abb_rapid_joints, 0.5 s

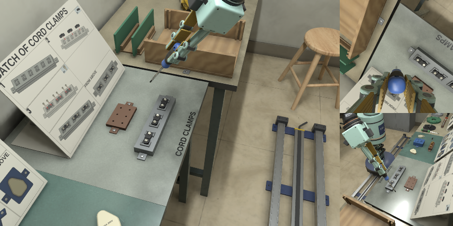R joints 60 41 102 59 28 42, 602 -703 203, 52 -9 -85, -38 87 -33, 32. Torso joints 145. Camera 394 28 726, 21 -67 -71, -96 -29 0
MoveAbsJ [59.5,40.8,101.7,58.8,28.2,41.6], vmax, fine, tool0;
g_MoveTo 31.7;
Set_torso [145.4];

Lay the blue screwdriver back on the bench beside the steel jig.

MoveAbsJ [65.1,45.3,108.4,97.6,38.2,25.5], vmax, fine, tool0;
g_MoveTo 0.0;
